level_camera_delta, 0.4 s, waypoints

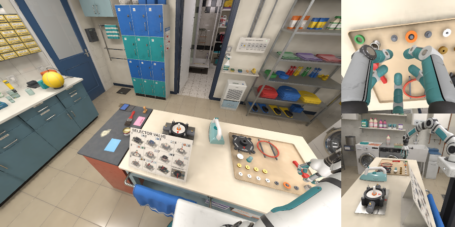R 794 727 272, -1 100 0, -26 0 97, 44, tips 0 -29 147, 28 -9 147, 18 24 147, -18 25 147, -28 -9 146. Base. Head 15 41. Camera 861, 0 66 75, 100 0 0

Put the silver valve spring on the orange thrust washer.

R569553473500500499501t500500500i500500500m500500500r500500500l500500500 B500500500
